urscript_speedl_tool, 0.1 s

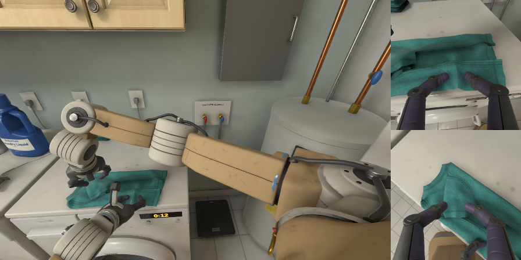R -345 423 363, -33 88 35, 76 3 64, 30, tips 0 -23 146, 0 23 147. L -216 484 336, 1 57 82, 100 0 -1, 26, tips 0 22 145, 0 -20 146. Base. Head -45 31. Camera 499, 0 52 85, 100 0 0

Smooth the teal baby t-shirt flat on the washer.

speedl(in_tool([0.000, 0.000, 0.000, 0.00, 0.00, 0.00]), a=5) # right
rq_move(196) # right
set_thumb([0.000, 0.000, 0.000]) # right
set_index([0.000, 0.000, 0.000]) # right
speedl(in_tool([0.000, 0.000, 0.000, 0.00, 0.00, 0.00]), a=5) # left
rq_move(200) # left
set_thumb([0.000, 0.000, 0.000]) # left
set_index([0.000, 0.000, 0.000]) # left
set_base([0.000, 0.000, 0.00])
set_head([0.00, 0.00])
